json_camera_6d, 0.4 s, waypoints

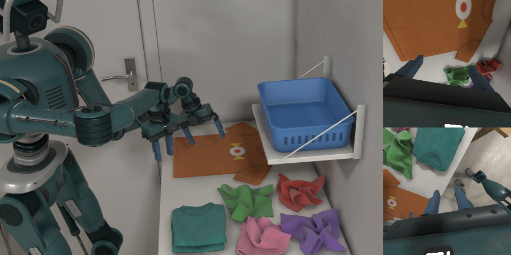R -85 82 1632, 8 88 48, -75 36 -55, 36. L 55 37 1897, 40 84 37, 88 -23 -43, 110. Base. Camera 1845, -8 -88 -48
{"right": {"position": [-0.085, 0.082, 1.632], "rotation": [0.654, 0.316, -0.688, -0.753, 0.364, -0.548], "gripper": 0.036}, "left": {"position": [0.055, 0.037, 1.897], "rotation": [0.273, -0.498, 0.823, 0.876, -0.225, -0.427], "gripper": 0.110}, "base": [0.000, 0.000, 0.000]}

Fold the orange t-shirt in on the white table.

{"right": {"position": [-0.083, 0.123, 1.629], "rotation": [0.247, 0.448, -0.859, -0.966, 0.189, -0.179], "gripper": 0.036}, "left": {"position": [0.055, 0.037, 1.897], "rotation": [0.273, -0.498, 0.823, 0.876, -0.225, -0.427], "gripper": 0.110}, "base": [0.000, 0.000, 0.000]}
